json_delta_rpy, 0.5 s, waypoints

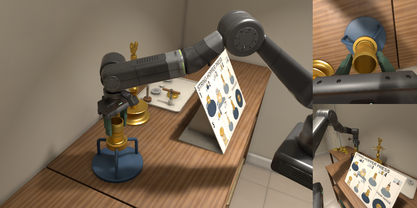R 610 451 990, 0 0 -100, -4 100 0, 60. Base. Camera 16 980 1596, 53 -66 -54, -76 -65 4

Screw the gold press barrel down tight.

{"arm": {"position": {"x": -0.2, "y": 0.0, "z": -0.4}, "rotation": {"roll": -0.1, "pitch": 0.1, "yaw": 0.0}, "grip": 0.36}, "base": {"forward": 0.1, "left": -0.2, "turn_left": 0.0}}
